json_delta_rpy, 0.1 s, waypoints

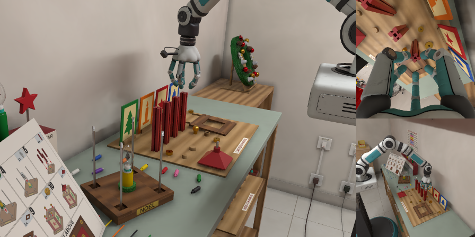R 637 -211 204, 0 -1 -100, 0 -100 1, 46, tips 0 -31 147, 29 -10 147, 18 25 147, -18 25 147, -29 -10 147. Base. Camera 145 988 526, 37 -87 -34, -91 -41 6

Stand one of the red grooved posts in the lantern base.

{"arm": {"position": {"x": 0.0, "y": 1.1, "z": -0.5}, "grip": 0.30, "thumb": {"thumb_x": 0.0, "thumb_y": -0.9, "thumb_z": -0.1}, "index": {"index_x": 0.7, "index_y": 0.1, "index_z": 0.1}, "middle": {"middle_x": -0.1, "middle_y": 0.0, "middle_z": 0.0}, "ring": {"ring_x": 0.5, "ring_y": -0.5, "ring_z": 0.1}, "little": {"little_x": 0.1, "little_y": 0.1, "little_z": 0.0}}, "base": {"forward": 0.7, "left": -0.1, "turn_left": 0.0}}
